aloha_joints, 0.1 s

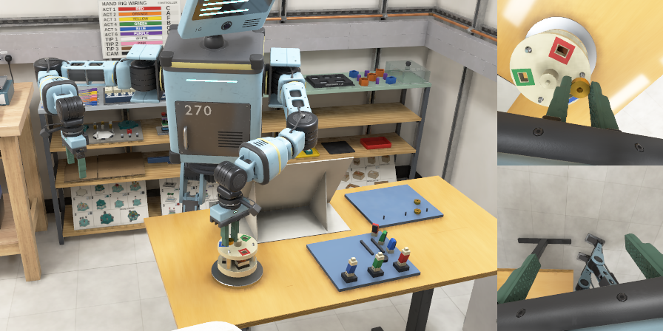R joints 99 92 -91 129 -94 86 91, 304 -432 224, 0 -1 -100, -81 -58 1, 110. L joints 94 13 -92 59 -95 82 92, 578 95 150, -1 -1 -100, 71 -71 0, 24. Torso joints 496. Base. Camera 1931 187 1074, -89 -3 -45, -4 100 2
[1.636, 0.229, -1.606, 1.038, -1.661, 1.431, 1.603, 0.22, 1.723, 1.611, -1.586, 2.244, -1.635, 1.509, 1.584, 1.00, 0.496, 0.000, 0.000, 0.000]

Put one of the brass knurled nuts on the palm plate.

[1.631, 0.223, -1.607, 1.029, -1.665, 1.422, 1.599, 0.14, 1.723, 1.612, -1.586, 2.244, -1.635, 1.507, 1.583, 1.00, 0.496, 0.000, 0.000, 0.000]
